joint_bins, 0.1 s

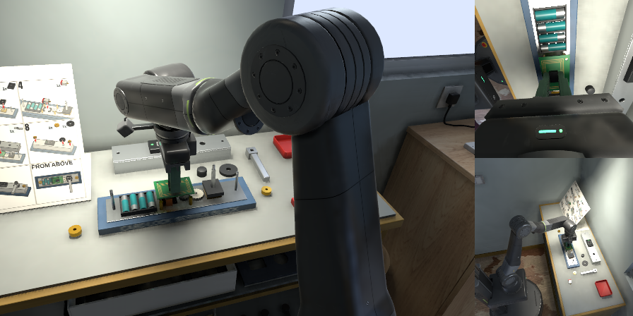R joints -25 33 75 0 72 -65, 559 160 81, 1 0 -100, 100 0 1, 17. Torso joints 333. Base. Camera -51 255 587, 76 -29 -58, -31 -95 7

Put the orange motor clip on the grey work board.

128 128 122 128 135 128 0 128 128 128 128
